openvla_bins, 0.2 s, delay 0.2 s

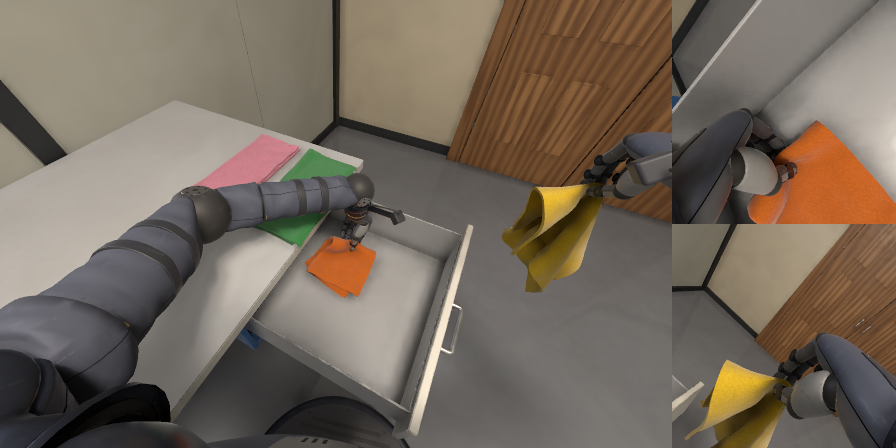R 388 -52 406, 8 35 93, 22 -92 33, 0, tips 16 45 122, 21 60 126, 4 60 125, -13 53 121, -28 55 109. L 49 62 762, -28 84 47, -43 33 -84, 4, tips 17 -41 123, 17 -60 126, 4 -58 126, -13 -52 122, -28 -53 109. Base. Head 12 50. Camera 1280, 0 -64 -77

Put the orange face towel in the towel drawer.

128 128 128 128 128 128 0 128 128 128 128 128 128 128 128 128 128 128 128 128 128 128 128 128 128 128 128 128 0 128 128 128 128 128 128 128 128 128 128 128 128 128 128 128 128 128 128 128 128
